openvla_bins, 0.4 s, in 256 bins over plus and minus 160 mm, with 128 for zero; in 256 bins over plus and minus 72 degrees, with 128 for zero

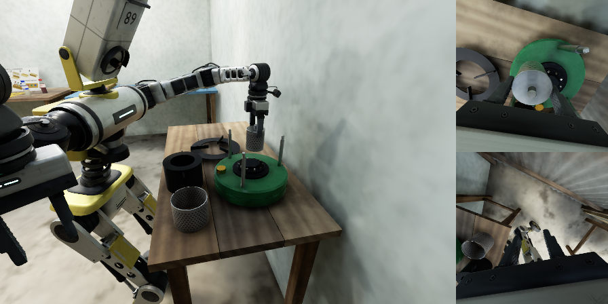R -250 121 282, 1 89 46, -67 34 -66, 45. L 107 -84 799, 0 89 46, 21 44 -87, 72. Base. Camera 1290, -1 -89 -45

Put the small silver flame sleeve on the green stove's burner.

128 128 128 128 128 128 105 114 148 84 128 128 128 144 128 128 128
